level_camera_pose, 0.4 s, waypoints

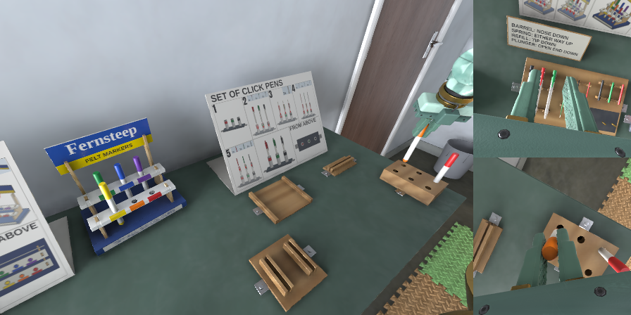R 533 318 552, 10 94 33, 96 0 -28, 13. L -529 241 -89, -23 91 35, 83 0 55, 26. Base. Head -33 37. Camera 483, 0 60 80, 100 0 0
R633580388510594533596500472013 L368560228477591535583500555026 B500500500 E500500

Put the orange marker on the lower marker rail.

R601569376503594534599500489000 E501500
